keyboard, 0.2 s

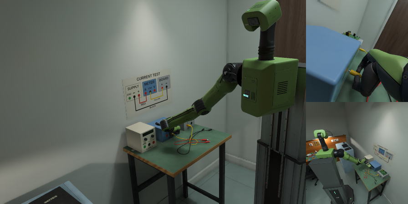R 96 770 1608, -1 93 37, 71 -26 66, 0, tips 17 35 106, 18 57 109, 7 45 63, -10 43 56. Base. Camera 801, -2 29 96, 100 8 0

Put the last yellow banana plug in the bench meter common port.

> a4 f1 w5 k1 x1
